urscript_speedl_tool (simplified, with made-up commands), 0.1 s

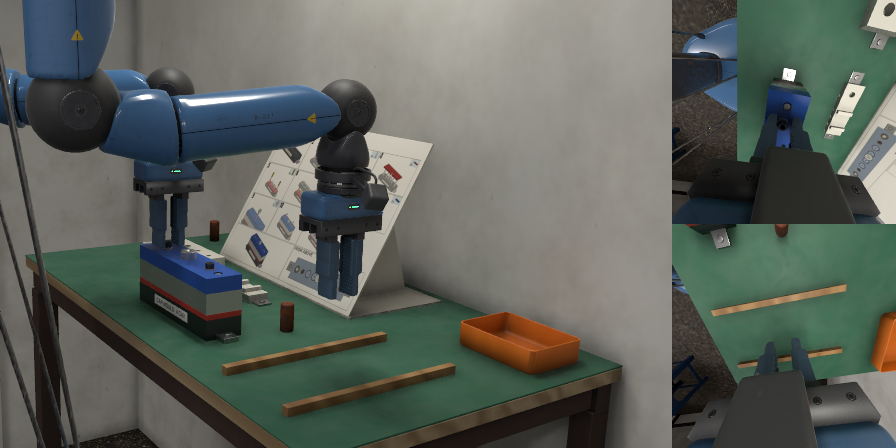R 16 305 1053, 0 100 0, 81 0 59, 23. L -246 308 1295, 0 100 0, 81 0 59, 21. Base. Camera 415, 1 21 98, 100 -4 0

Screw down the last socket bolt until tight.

right: speedl(in_tool([0.000, 0.000, 0.000, 0.00, 0.00, 0.00]), a=5)
right: rq_move(193)
left: speedl(in_tool([0.005, -0.005, 0.000, 0.04, 0.03, -2.22]), a=5)
left: rq_move(197)
set_base([0.000, 0.000, 0.00])
